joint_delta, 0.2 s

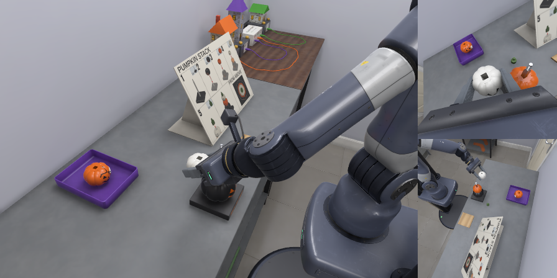R joints -44 14 111 -66 49 -73, 450 169 192, 74 -24 -63, -31 -95 -1, 56. Torso joints 487. Base. Camera 259 574 630, 30 -72 -63, -91 -41 3

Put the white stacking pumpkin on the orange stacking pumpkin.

R540412518542497392487 B500500500
